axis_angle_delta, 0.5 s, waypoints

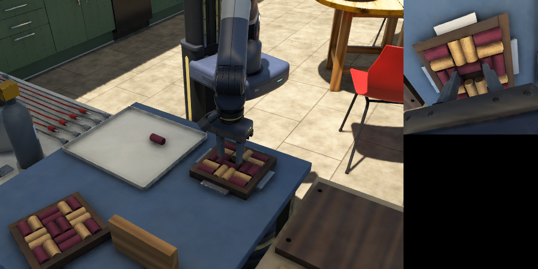R 409 -380 57, 1 1 -100, -96 -27 -1, 45. Base. Camera 1019 -954 692, -65 51 -56, 63 77 -3

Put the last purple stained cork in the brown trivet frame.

position: -11.6 -3.2 2.7; rotation: 0.08 -0.09 -0.99 0.8; gripper: 5.7
base: 0.0 0.0 0.0
